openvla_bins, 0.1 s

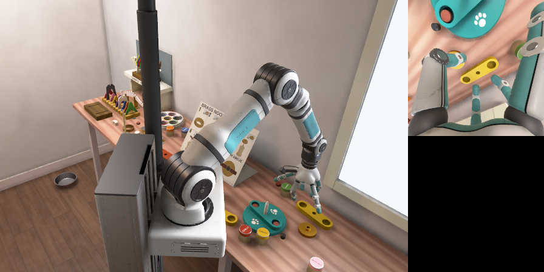R 407 241 1301, -3 85 52, 82 -28 50, 68, tips 0 -42 146, 112 -37 129, 25 34 146, -25 34 147, -113 -37 129. Base. Camera 1004, 4 -85 -52

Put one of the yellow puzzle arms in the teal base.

111 128 126 130 129 129 111 128 128 128 128 128 128 128 128 128 128 128 128 128 128 128 128 128 128
